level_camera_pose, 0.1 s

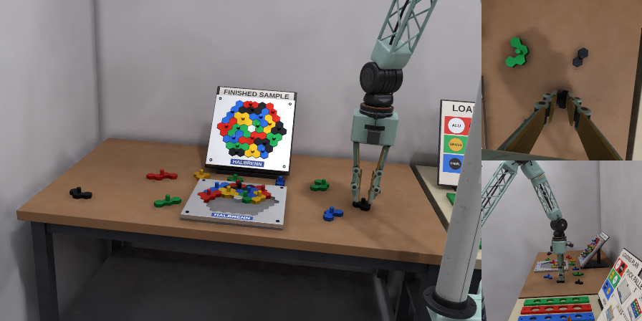R 389 569 1361, 0 100 0, 97 0 -23, 26. Base. Camera 609, 2 34 94, 100 -5 0
R597642590500600500597500477026 B500500500

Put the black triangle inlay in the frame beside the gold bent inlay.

R597642590500600500597500477000
